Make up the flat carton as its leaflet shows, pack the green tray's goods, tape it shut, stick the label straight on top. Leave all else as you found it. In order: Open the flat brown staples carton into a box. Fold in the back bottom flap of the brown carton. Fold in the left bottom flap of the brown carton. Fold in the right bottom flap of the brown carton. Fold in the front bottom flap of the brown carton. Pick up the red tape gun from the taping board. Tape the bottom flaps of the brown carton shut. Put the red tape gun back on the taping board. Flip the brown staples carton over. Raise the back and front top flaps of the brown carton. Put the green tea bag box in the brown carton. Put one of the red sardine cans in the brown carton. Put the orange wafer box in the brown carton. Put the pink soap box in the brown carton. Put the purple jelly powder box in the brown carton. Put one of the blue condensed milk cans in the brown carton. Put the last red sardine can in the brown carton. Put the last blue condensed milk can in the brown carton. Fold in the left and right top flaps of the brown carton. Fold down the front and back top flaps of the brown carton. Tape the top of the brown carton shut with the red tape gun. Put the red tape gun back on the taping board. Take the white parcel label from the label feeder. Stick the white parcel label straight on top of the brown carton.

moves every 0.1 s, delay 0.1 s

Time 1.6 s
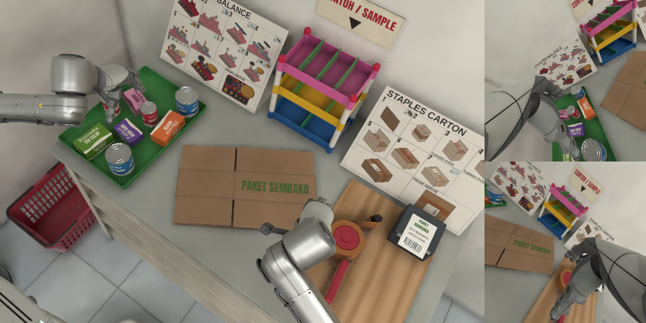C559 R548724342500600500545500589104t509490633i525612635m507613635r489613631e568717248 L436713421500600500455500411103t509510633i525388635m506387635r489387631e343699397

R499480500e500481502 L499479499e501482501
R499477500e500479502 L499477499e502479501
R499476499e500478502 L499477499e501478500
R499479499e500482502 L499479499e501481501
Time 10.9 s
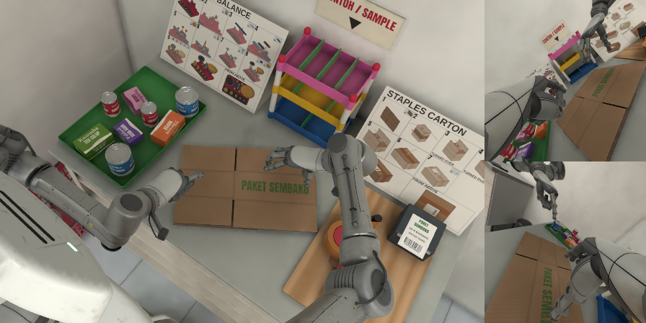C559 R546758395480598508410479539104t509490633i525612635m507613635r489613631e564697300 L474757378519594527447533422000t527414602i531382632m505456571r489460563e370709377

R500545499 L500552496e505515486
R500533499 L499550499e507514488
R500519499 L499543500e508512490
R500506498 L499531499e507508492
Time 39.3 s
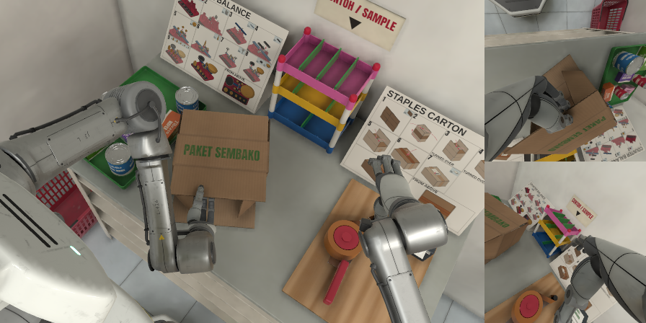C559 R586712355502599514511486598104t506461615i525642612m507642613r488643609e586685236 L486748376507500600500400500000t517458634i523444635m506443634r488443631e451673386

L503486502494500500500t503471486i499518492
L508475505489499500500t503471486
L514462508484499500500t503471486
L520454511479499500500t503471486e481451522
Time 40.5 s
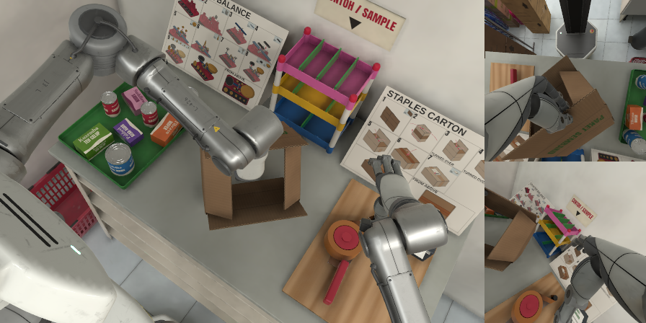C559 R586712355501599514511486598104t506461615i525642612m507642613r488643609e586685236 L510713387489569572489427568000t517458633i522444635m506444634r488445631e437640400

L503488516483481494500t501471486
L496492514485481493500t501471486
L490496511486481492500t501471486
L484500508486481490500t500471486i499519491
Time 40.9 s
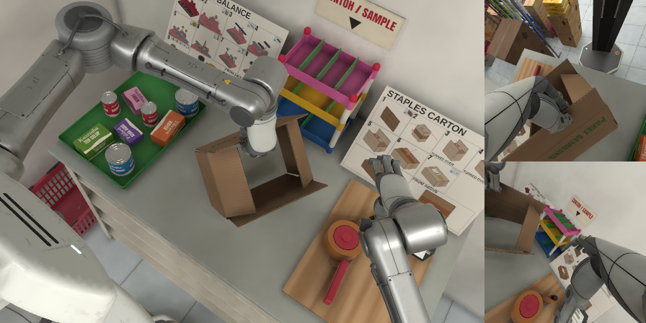C559 R586712355501599514511486598104t506461615i525642612m507642613r488643609e586685236 L511708393479587544461451578000t517457633i522443635m506444634r488445631e427643404

L478503506486481489500t500471486r500503499
L478505501487482489500t500472486
L484505494488483490500t500472486e465516503
L497505485489486490500t499472486i499520490m500508496r501504498e476514501
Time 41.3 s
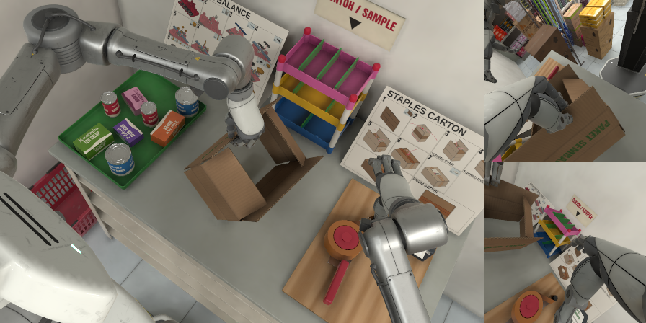C559 R586712355501599514511486598104t506461615i525642612m507642613r488643609e586685236 L505710395482596522438471573000t517457633i521443635m506444634r488445631e413649407

L510504476491489489500t499472487e489517499
L516505472492492490500t499473487
L512506475493493491500t499473487i496519491r500505498
L500510486495495493500t499473487i496517492
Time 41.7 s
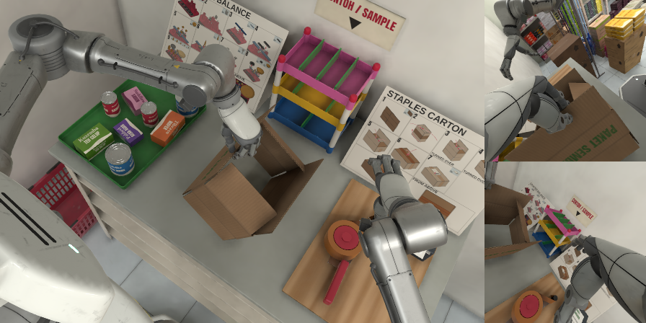C559 R586711355502599514511486598104t506461615i525642612m507642613r488643609e586685236 L508712385493600506423491563000t517457633i525443635m507443635r489444632e406655407

L485513500497497496500t499472487
L474516510499499498500t499472487m499509495r500507497
L470517514t499473487
L471517515t499472487
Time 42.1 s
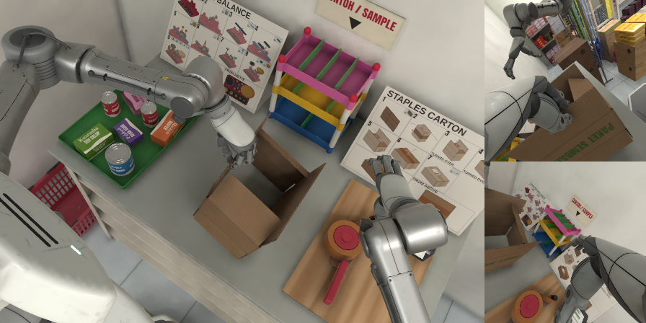C559 R586712355501599514511486598104t506461615i525642612m507642613r488643609e586685236 L504718384500600500419500559000t517457633i526444635m506444635r489444632e398661406

L473514515t499472487
L474512514t499472487
L475511513500500500500t499472487
L479509510t499471487m500508496
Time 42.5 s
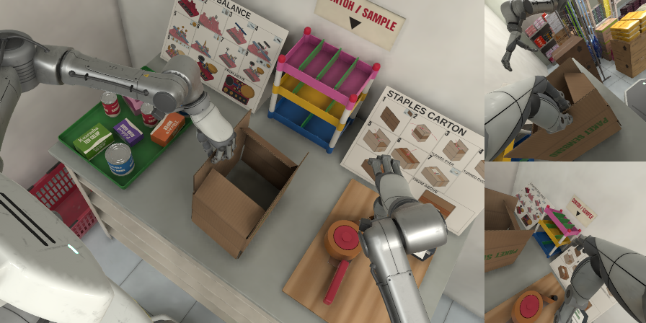C559 R586712355501599514511486598104t506461615i525642612m507642613r488643609e586685236 L493725391500600500419500559000t517458633i525444635m506444634r489445631e387663405

L485506507t498471487r500505498e492498499
L491502504t498471486
Lt499471486
Lt499471486
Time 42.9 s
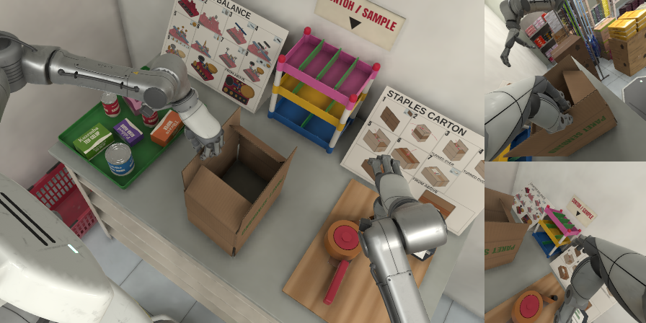C559 R586712355502599514511486598104t506461615i525642612m507642613r488643609e586685236 L487728394500600500420500559000t517458634i525444635m506444634r489445631e382663405

Lt498471486
Lt498471486
Lt498471486
Lt498471486
R492499502500502500500 Lt498471486
R480499506500504499500 Lt498471486
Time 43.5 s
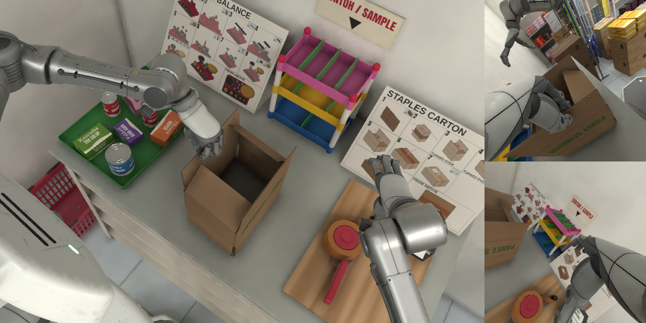C559 R586712355502599514511486598104t506461615i525642612m507642613r488643609e586685236 L486728394500600500420500559000t517458633i525444635m506444634r489445631e382663405

R464499512500506499500 Lt498471486
R448499517500509498500 Lt498471486
R439499521500511498500 Lt498471486
R437499522500512498500 Lt498471486
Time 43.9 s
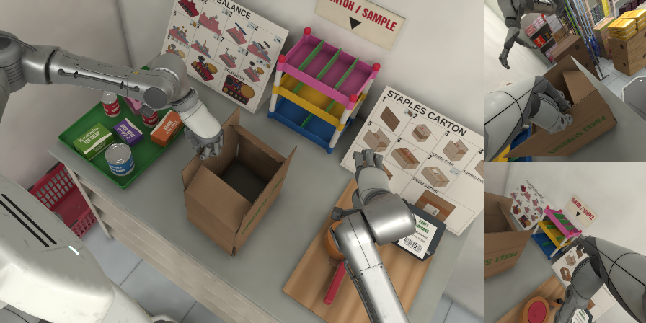C559 R573712360504599514520485597104t506461615i525642612m507642613r488643609e583693246 L487728394500600500420500559000t517458633i525445635m506444634r489445631e382663405

R437500522500512498500 Lt498471486
R437500522501512498500 Lt498471486
R438499521501511498500 Lt498471486
R438499521500511499500 Lt498471486
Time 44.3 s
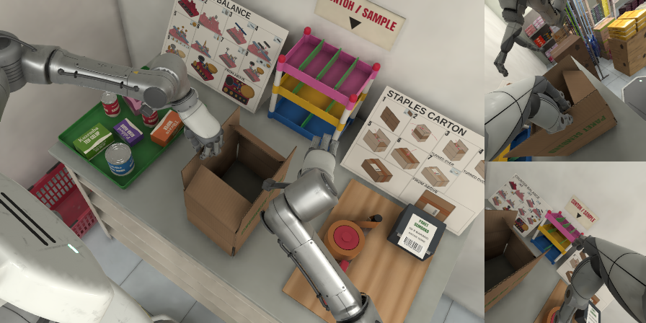C559 R547712370509599514537484592104t506461615i525642612m507642613r489643609e571706271 L486728395500600500420500559000t517458633i525444635m506444634r489445631e382663405

R442503520501510498500 Lt498471486
R449509518502509497500 Lt498471486
R463520512504507497500e472510519 Lt498471486
R481533507507503496500e488512495 Lt498471486
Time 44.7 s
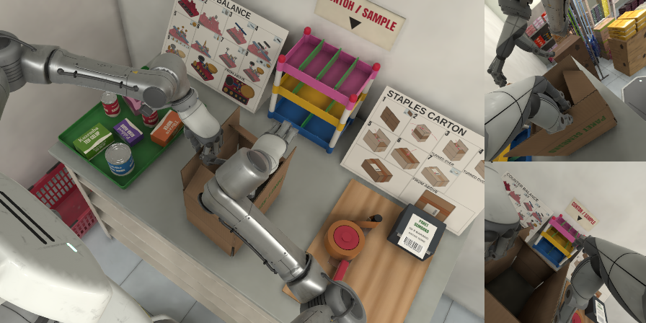C559 R521715381515598514551480583104t506461615i525643612m507642613r489643609e551713295 L486728395500600500420500559000t517458633i525445635m506444634r489445631e382663405

R497540505511501494500e499513480 Lt498471486
R506537507514500492500 Lt498471486
R509532510515500492500 Lt498471486
R510527511514499493500 Lt498471486
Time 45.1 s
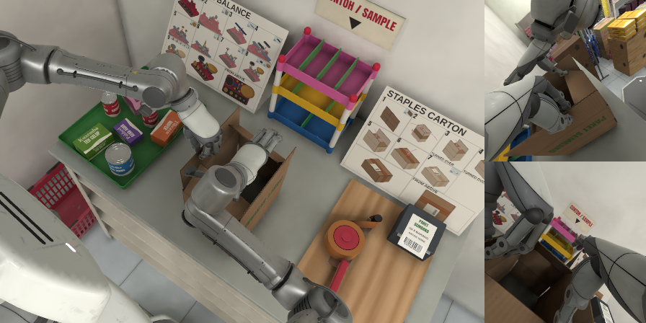C559 R519728385524593527551464578104t506461614i525643612m507642613r489643609e550717289 L486728395500600500420500559000t517459633i525445635m506444634r489445631e382663405

R508524509509498497500 Lt498470486i496515493
R507521507502498502500 Lt498471486
R508517505497498505500e506497497 Lt498471487r500506497
R507513503497498505500 Lt497471487
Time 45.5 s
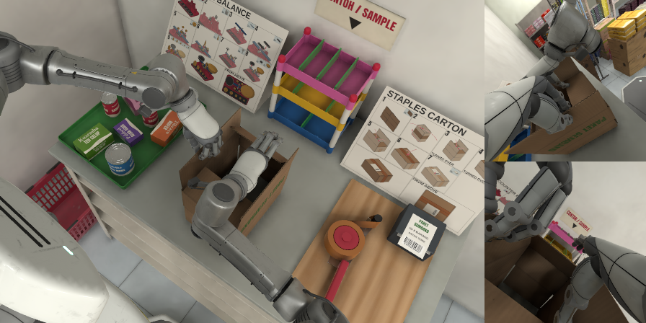C559 R521737389526590535549456576104t506460614i525643612m507642613r489643609e551718285 L486728394500600500420500560000t517459633i524445635m506444634r489444632e382663405

R506510501499499503500 Lt497471486
R506507500501499501500 Lt497471486
R505506500 Lt497471486
Lt497471487
